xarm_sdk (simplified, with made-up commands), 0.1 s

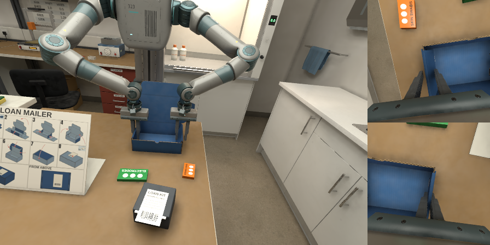R 467 14 811, 0 0 -100, 0 -100 0, 8. L 468 252 829, 0 0 -100, 0 -100 0, 37. Base. Camera 1227 206 1388, -85 6 -52, 1 100 9
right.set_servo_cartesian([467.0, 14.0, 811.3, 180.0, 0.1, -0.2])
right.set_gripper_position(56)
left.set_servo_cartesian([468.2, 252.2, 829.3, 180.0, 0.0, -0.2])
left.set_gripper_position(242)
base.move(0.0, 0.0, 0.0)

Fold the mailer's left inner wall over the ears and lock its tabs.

right.set_servo_cartesian([467.0, 13.3, 806.6, 180.3, 0.0, -0.2])
right.set_gripper_position(44)
left.set_servo_cartesian([469.2, 251.6, 881.6, 179.6, -0.4, -0.4])
left.set_gripper_position(241)
base.move(0.0, 0.2, 0.0)
